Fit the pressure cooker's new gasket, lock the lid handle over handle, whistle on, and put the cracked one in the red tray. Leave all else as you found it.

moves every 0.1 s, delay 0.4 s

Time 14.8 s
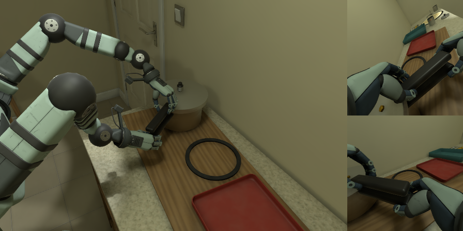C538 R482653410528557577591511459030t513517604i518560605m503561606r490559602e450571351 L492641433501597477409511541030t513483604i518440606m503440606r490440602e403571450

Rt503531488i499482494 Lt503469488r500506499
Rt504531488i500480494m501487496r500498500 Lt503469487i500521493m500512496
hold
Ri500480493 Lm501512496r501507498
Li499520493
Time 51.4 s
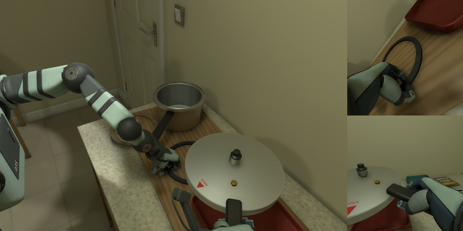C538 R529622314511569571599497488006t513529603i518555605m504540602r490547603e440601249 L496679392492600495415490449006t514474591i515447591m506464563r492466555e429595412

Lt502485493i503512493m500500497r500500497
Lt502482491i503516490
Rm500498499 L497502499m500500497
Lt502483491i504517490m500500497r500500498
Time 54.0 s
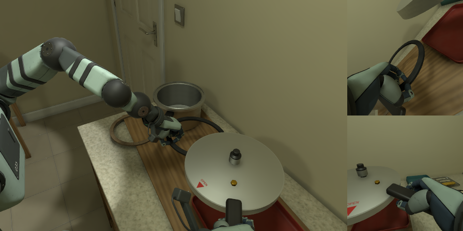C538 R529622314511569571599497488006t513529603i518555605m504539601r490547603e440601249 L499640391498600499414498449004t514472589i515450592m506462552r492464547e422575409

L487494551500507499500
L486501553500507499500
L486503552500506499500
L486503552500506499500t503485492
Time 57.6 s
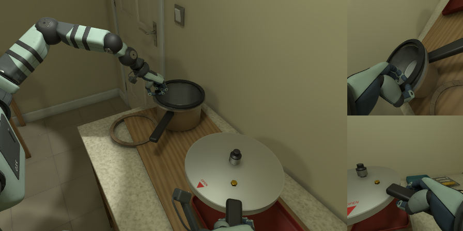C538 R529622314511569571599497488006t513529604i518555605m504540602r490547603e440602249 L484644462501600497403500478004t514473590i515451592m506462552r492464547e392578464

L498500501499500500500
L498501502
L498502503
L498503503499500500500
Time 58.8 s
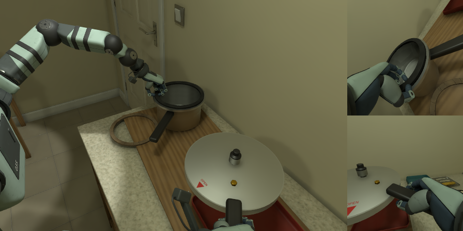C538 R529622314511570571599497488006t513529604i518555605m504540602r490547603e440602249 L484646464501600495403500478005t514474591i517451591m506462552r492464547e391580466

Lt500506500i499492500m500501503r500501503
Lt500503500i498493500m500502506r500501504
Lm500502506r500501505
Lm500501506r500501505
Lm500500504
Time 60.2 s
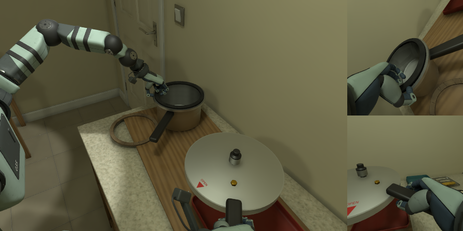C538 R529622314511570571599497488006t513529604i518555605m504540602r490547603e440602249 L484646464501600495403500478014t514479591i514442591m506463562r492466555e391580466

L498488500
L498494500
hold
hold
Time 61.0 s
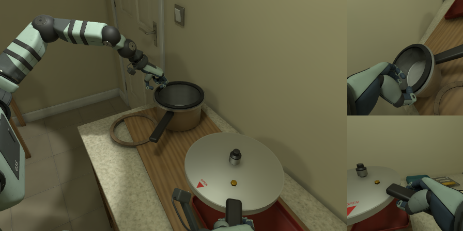C538 R529622314511569571599497488006t513529604i518555605m504540602r490547603e440602249 L483638464501600495403500478014t514479591i514442591m506463562r492466556e390576464

L508503523501514509500
L508504524501514510500
L507503521501513509500
L506502519501512507500
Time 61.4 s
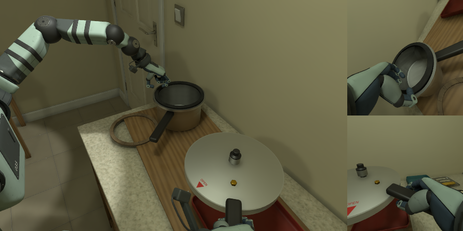C538 R529622314511569571599497488006t513529604i518555605m504540602r490547603e440602249 L485638468496600496401495485019t514482590i514439591m506463562r492466556e394577462

L505503515502510505500
L503507510501508504500
L499511506501505503500
L495514503e500507505
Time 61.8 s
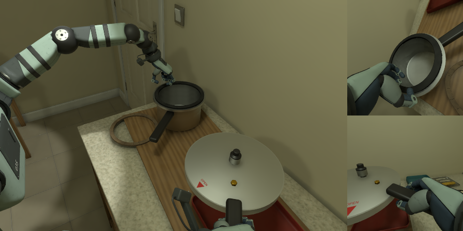C538 R529622314511570571599497488006t513529604i518555605m504540602r490547603e440602249 L489640478481598499402481506019t514483591i514438591m506463562r492466556e410584451

L494510503e497496506
L493506503e497497505
L493503504e498501503
L492501505e499502503
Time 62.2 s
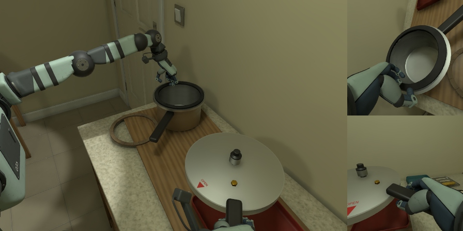C538 R529622314511570571599497488006t513529604i518555605m504540602r490547603e440602249 L491644483474596504405473518019t514483591i514438591m506463562r492466556e420601446

L492500505e499501503
L493499504e498500503
L494498502e500502501
Le502504500
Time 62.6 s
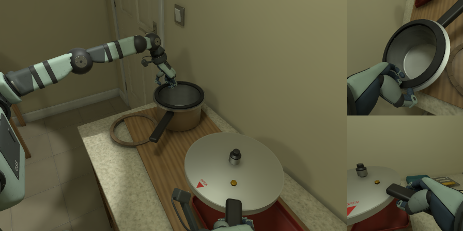C538 R529622314511569571599497488006t513529604i518555605m504540602r490547603e440602249 L490647484474596504405474517019t514483591i514438591m506463562r492466556e418599448

L498497497e502503499
L499494496e503503498
L499488495e503502498
L499484495e504506498
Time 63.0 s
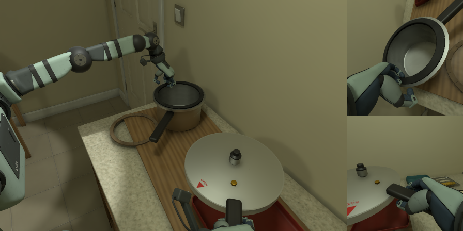C538 R529622314511570571599497488006t513529604i518555605m504540602r490547603e440602249 L489647487474596504405474517019t514483591i514438591m506463562r492466556e417598449

L498484497e504509499
L497488498e502508502
L496494499e500506504
L495498499e500504503
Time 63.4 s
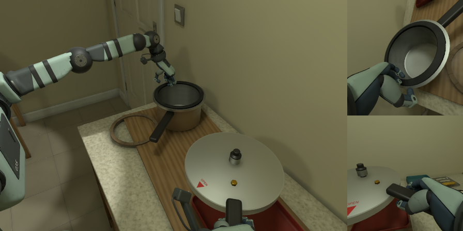C538 R529622314511570571599497488006t513529604i518555605m504540602r490547603e440602249 L490645485474596504405474517019t514483591i514438591m506463562r492466556e418598448

Le501501500
hold
hold
hold
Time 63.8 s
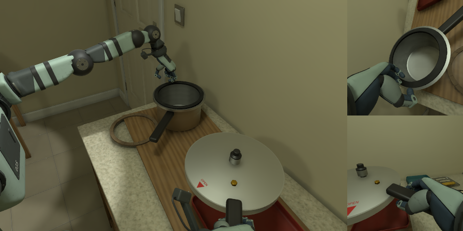C538 R529622314511569571599497488006t513529604i518555605m504540602r490547603e440602249 L490640485474596504405473517019t514483591i514438591m506463562r492466556e418601449

hold
R497498508502499499500 L496500496499500498500t500498500i500502500e489472505
R497499517502498499500e506491506 L493500490498501495500t501495500i501505500
R495499527502496499500e510487510 L489497483498502492500
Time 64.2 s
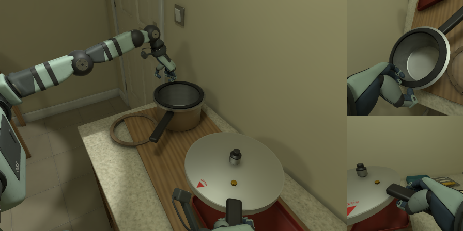C538 R529622314511569571599497488006t513529604i518555605m504540602r490547603e440602249 L490639485474596504405474517019t514483591i514438591m506463562r492466556e418601448

R494498534502495499500e513488512 L488499478497502490500i500505500
R495499541502494499500e516485516 L489500473496503488500i500505500
R495501547502493499500e519482521 L489501469496504486500t500499500i500505500
R494501552502492499500e521479525 L488501466495504484500t500498500i501505500e466482513
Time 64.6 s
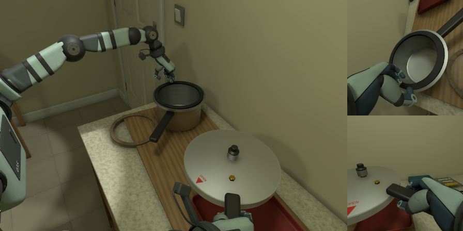C538 R529622319509570571599497490006t513529604i518555605m504540602r490547603e441600250 L489639482479598503404479519015t514480591i514441591m506463562r492466556e413588450

R494501553502492499500e521479529 L487500465495503483500t500497500i501505500
R494500553502493499500e522481533 L487499466495503484500t500496500i501505500
R495500552502493499500e521485535 L488499466495504484500
R496500552503493499500e521489537 L488501466495504484500t500497500i500502500
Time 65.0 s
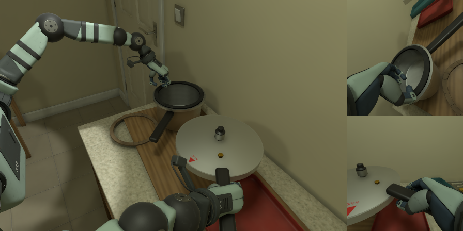C538 R528623338502570571600497501006t513529604i518555605m504540602r490547603e447593256 L486639469499600498403499524009t515477591i515447591m506463562r492466556e399572453

R495501552503493500500e521492539 L488502467495504484500t500497500
R495500552502492499500e520495541 L489505469496504485500
R495500552502492499500e518498542 L489510470496503487500t500496500
R495500552502493499500e516501544 L490518470497502490500t500498498i500503498r500500499
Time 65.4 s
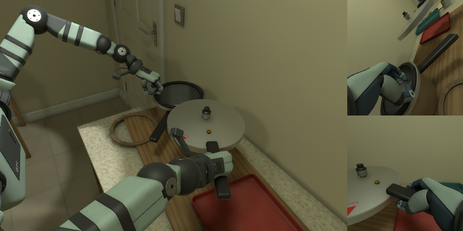C538 R526625362494570571599496513006t513529604i518555605m504540602r490547603e456583270 L482639453523597491407525528003t515473591i516452592m506463562r492466556e386567459

R495501551502493500500e514503545 L491527470498501494500t500499499i500500501r500501500
R495501551502493500500e512506546 L492533472499501497500t500499499i500501500r500501500
R496500551502493499500e510509547 L493535475t500496499i500503499m500500499r500500499
R495501551502492499500e508512549 L494530481t500501501i500500499m500500501r500499500
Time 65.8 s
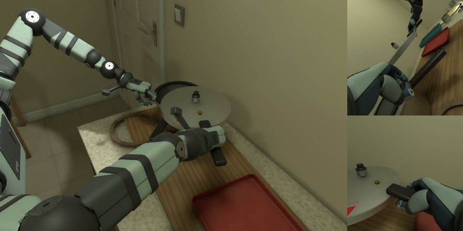C538 R524627386485570570597496525006t513529604i518555605m504540602r490547603e464580288 L478642439543589483416546530000t515470591i516452592m506463562r492466556e380571465

R495501551503492500500e505514551 L496521487t500500501i500499500
R495502548503492500500e502518550 L497511492r500500501
R495505543502493500500e500523547
R495510534502495500500e499524541 L498500498
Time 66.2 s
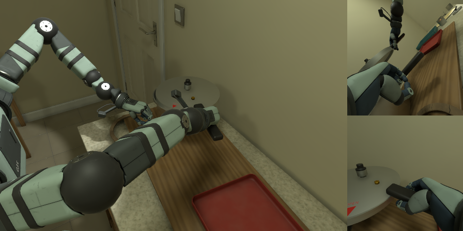C538 R523628410478571567593496536006t513529604i518555605m504540602r490547603e469581308 L475657428546587482419549530000t515468589i516455591m506463561r492466555e387579467

R497514523e499523530 L499499499
R498515512502499500500e501520519
R499512504e502515511
R499506500e502511505
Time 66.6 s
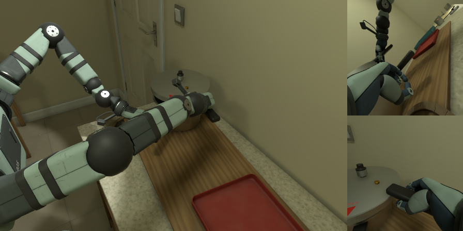C538 R521632431470571564588496547006t513528604i518555605m504540602r490547603e469587329 L475662426546587482419550530000t515469590i516453591m506463563r492466556e390583467

Re502508503
hold
R499497497
R499498497502500502500
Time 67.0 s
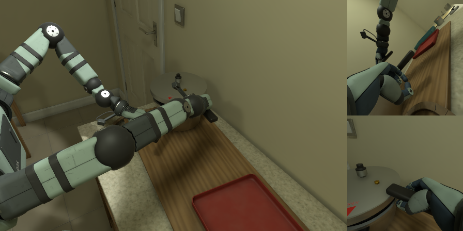C538 R521639437469571563587495548006t513528604i518555605m504540602r490547603e468593338 L475662426546587482419550530000t515469590i516453591m506463563r492466556e390583467

hold
hold
hold
hold
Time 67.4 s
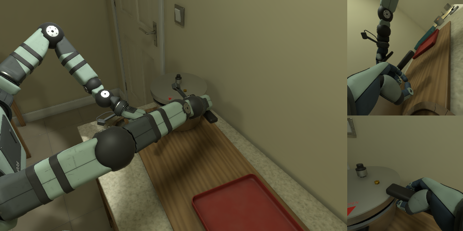C538 R521639436469571563587495548006t513528604i518555605m504540602r490547603e469594338 L475662426546587482419550531000t515469590i516453591m506463563r492466556e390583467

R498497497 L499499498
hold
R499497497
L499499498
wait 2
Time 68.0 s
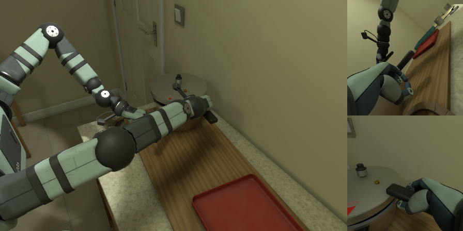C538 R521639436468571563588496548006t513528604i518555605m504540602r490547603e469594338 L475662426546587482419550531000t515469590i516453591m506463563r492466556e390583467

R499499497 L500499499
R499501496502501501500 L501499498
R498503495502502501500 L503499498
R498504494 L504499498
R498503495502501501500 L504498498500501500500
R499502496 L504498498
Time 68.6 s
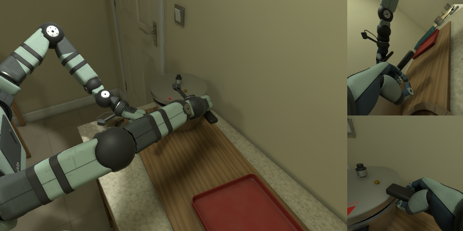C538 R521639436468571563588496548006t513528604i518555605m504540602r490547603e469594338 L475662425546587482419550531000t515469590i516453591m506463563r492466556e390584467

L503499498
L501499499
R498497498 L500499499
hold
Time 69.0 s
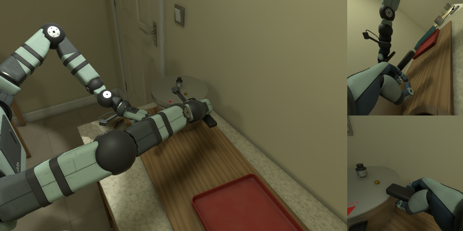C538 R521642435470571564589496546006t513528604i518555605m504540602r490547603e469594336 L477662425546587481419549531000t515469590i516453591m506463563r492466556e392584466

hold
hold
R499498499
R498500499503501500500
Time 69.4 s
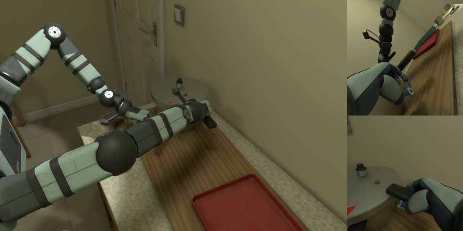C538 R521642434469571564589497546006t513528604i518555605m504540602r490547603e470595336 L478662425546587481419549531000t515469590i516453591m506463563r492466556e393584466

R498503499
R498504498
R498504498
R499504498
R499503498
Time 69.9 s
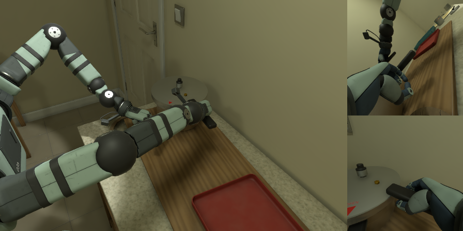C538 R521643435470570565589496546006t513528604i518555605m504540602r490547603e470595335 L478662425546587481419549531000t515469590i516453591m506463563r492466556e393584466

R498501498
hold
hold
hold
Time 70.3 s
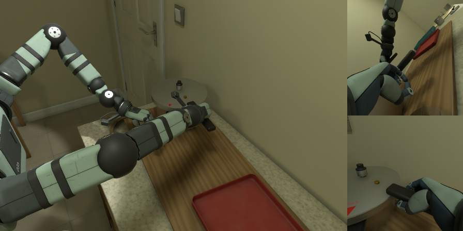C538 R520646435471570565589496545006t513528604i518555605m504540602r490547603e470596335 L478662425546587481419549531000t515469590i516453591m506463563r492466556e393584466

R498497497502501501500
R496497497502502501500
R494497496502503501500
R492498495502505501500e503499495
